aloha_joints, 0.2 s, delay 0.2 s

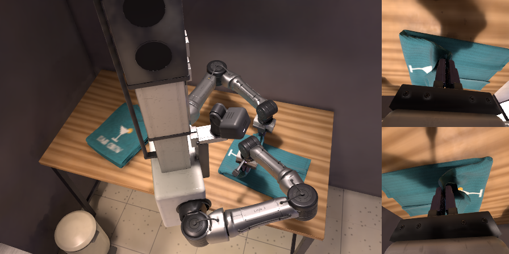R joints 99 4 -100 118 93 -77 60, 315 78 123, 0 1 -100, -81 59 0, 6. L joints 88 57 -91 120 89 -89 -63, 443 253 123, 0 0 -100, 80 -60 0, 6. Torso joints 332. Base. Camera 19 -656 1450, 5 61 -79, 98 -16 -6
[1.545, 0.993, -1.580, 2.102, 1.548, -1.550, -1.102, 0.06, 1.729, 0.066, -1.742, 2.064, 1.629, -1.351, 1.041, 0.07, 0.332, 0.000, 0.000, 0.000]

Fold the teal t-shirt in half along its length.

[1.539, 0.874, -1.599, 1.974, 1.535, -1.527, -1.111, 0.03, 1.712, 0.162, -1.771, 2.043, 1.609, -1.347, 0.926, 0.04, 0.336, 0.000, 0.000, 0.000]
